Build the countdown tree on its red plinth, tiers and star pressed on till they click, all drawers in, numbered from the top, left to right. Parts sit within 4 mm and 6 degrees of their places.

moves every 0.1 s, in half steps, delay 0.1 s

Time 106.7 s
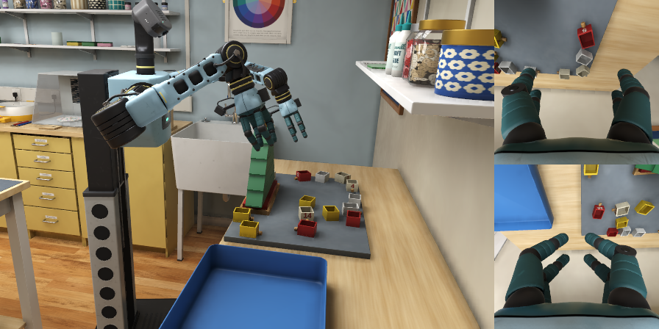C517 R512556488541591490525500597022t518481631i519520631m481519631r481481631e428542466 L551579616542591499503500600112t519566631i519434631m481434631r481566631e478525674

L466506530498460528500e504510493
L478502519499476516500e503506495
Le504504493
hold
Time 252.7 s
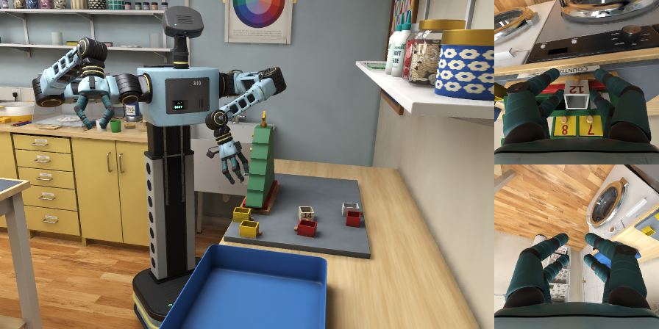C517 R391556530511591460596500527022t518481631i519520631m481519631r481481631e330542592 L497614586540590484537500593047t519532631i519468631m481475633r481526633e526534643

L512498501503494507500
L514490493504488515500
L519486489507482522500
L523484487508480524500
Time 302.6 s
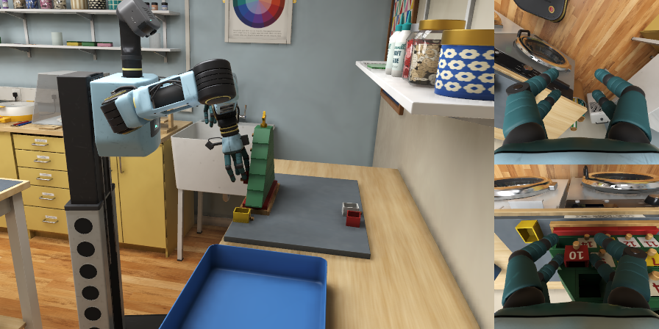C517 R497601554526597495521500598050t518467631i519533631m481528633r481472633e480521485 L466581669499600500463500593050t519533631i519467631m481467631r481533631e397551691

Rt500502500i500498500m500507499r500493499
Rm500505499r500495499
R491498499m500503499r500497499
R483498501
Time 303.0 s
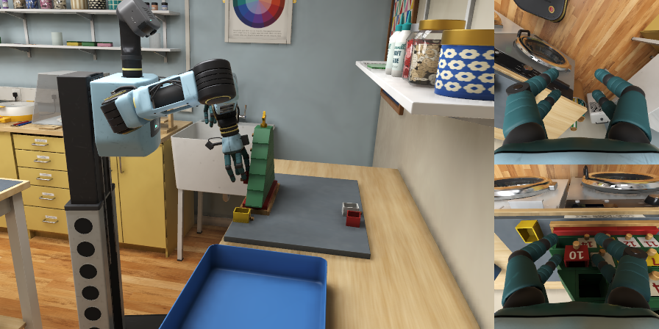C517 R497601554526597495521500598050t518467631i519533631m481533632r481467632e480521485 L466581669499600500463500593050t519533631i519467631m481467631r481533631e397551691

R467500502e499490512
R454504501m500499500
R448512487498500499500
R455522470
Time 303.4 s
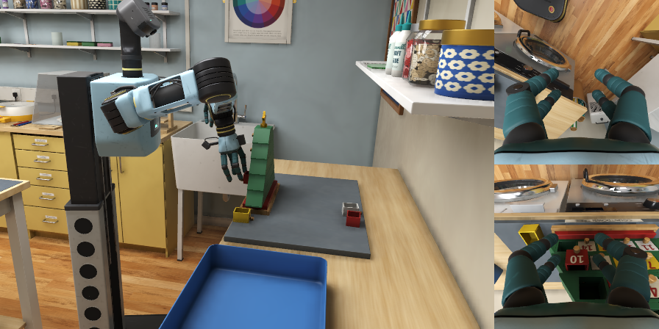C517 R493601555526596495521500598050t518467631i519533631m481534631r481466631e480520486 L466581669499600500463500593050t519533631i519467631m481467631r481533631e397551691

R471526457499500497500
R488524456
R506516466
R520508477
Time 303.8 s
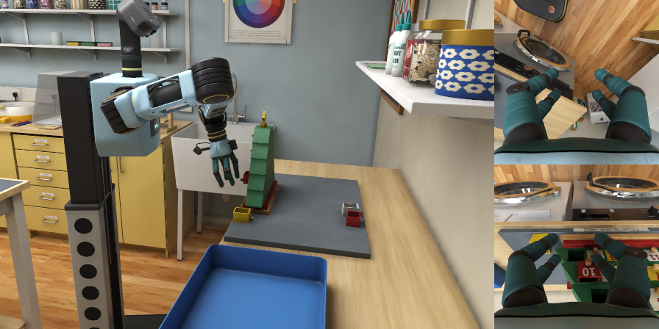C517 R488604549527596495521500598050t518467631i519533631m481533631r481466631e479520483 L466581669499600500463500593050t519533631i519467631m481467631r481533631e397551691

R527502484498500499500
R528498490
R522498493
R516498494
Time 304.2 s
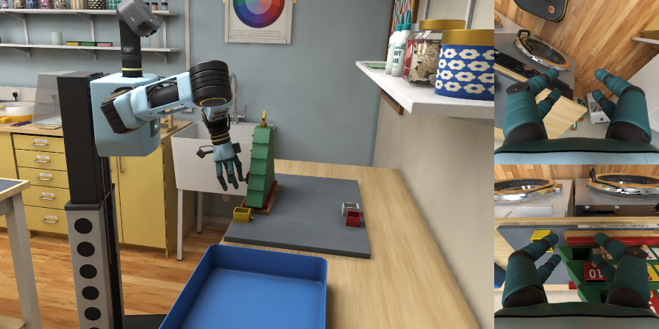C517 R491605547527596494520500598050t518467631i519533631m481533631r481466631e478521480 L466581669499600500463500593050t519533631i519467631m481467631r481533631e397551691

hold
hold
hold
hold
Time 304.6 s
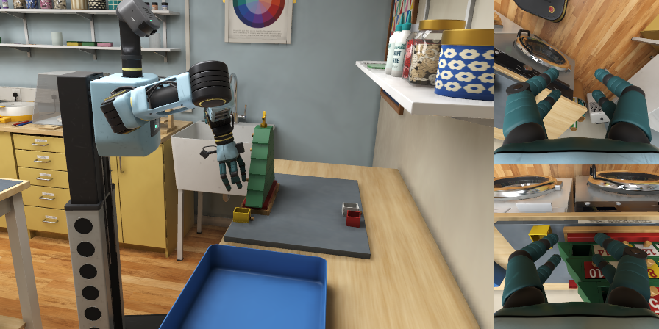C517 R494605546527596494521500598050t518467631i519533631m481533631r481466631e478522479 L466581669499600500463500593050t519533631i519467631m481467631r481533631e397551691

R490500501t500498500i500503500m500503500r500498500
R480498501502502501500
R466496497502510504500
R456492487503524509500m500501500e494494494
R454488472507544519500e486496471
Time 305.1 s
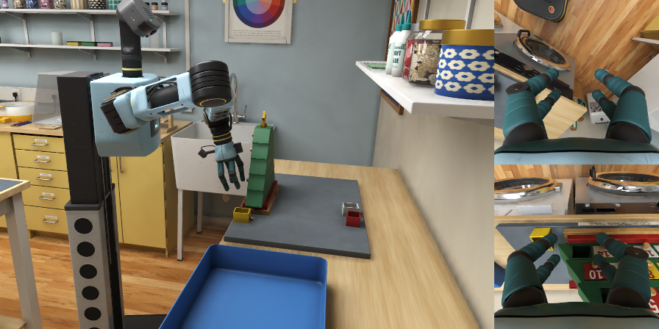C517 R492605546527596494522500598054t518465631i519535631m481535631r481465631e478521479 L466581669499600500463500593050t519533631i519467631m481467631r481533631e397551691

R461484454511564527500e474504449
R472482441517580533500e460514420
R485482430524592536500e443528402
R502486429530598534500e431538394
